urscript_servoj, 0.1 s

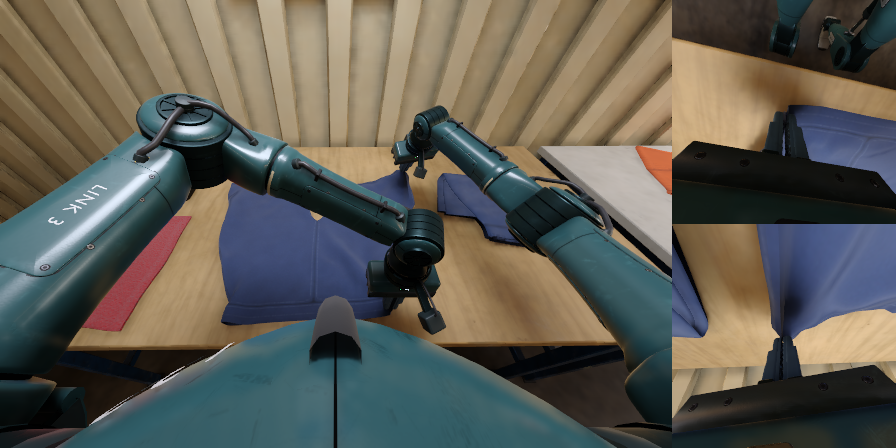R joints 69 20 -57 50 47 -70 14, 715 -216 881, 48 -1 -88, -16 98 -9, 1. L joints 95 -8 -109 99 92 -70 106, 293 -110 846, 0 0 -100, 1 100 0, 5. Torso joints 362. Base. Head 0 48. Camera 108 0 1288, 67 0 -74, 0 -100 0
servoj([1.2097, 0.3439, -0.9931, 0.8793, 0.8122, -1.2146, 0.2528]) # right
rq_move(252) # right
servoj([1.6547, -0.1415, -1.8991, 1.7345, 1.6029, -1.2192, 1.8490]) # left
rq_move(242) # left
set_torso([0.362])
set_base([0.000, 0.000, 0.0000])
set_head([-0.0016, 0.8389])

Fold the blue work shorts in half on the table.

servoj([1.2134, 0.3433, -0.9856, 0.9024, 0.8061, -1.2274, 0.2891]) # right
rq_move(255) # right
servoj([1.6628, -0.1291, -1.8925, 1.7505, 1.6066, -1.2233, 1.8511]) # left
rq_move(240) # left
